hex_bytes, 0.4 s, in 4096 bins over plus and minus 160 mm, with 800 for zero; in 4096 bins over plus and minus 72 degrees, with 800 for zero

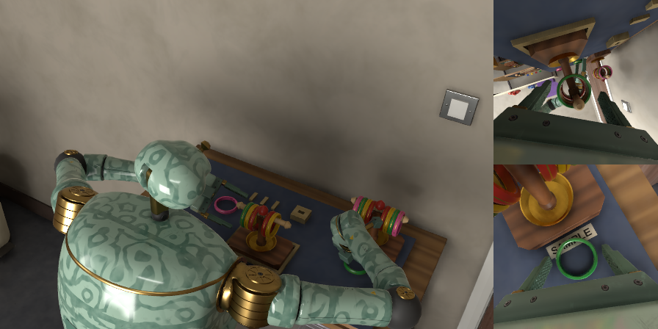R 355 1204 1126, 30 91 29, 69 0 -72, 95. L 6 1112 1227, 90 31 -32, 44 -50 74, 89. Base. Camera 2085, 2 61 79, 100 -3 0

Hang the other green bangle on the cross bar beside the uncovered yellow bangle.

7F97FF8008008008005CD800800800800800800314800800800
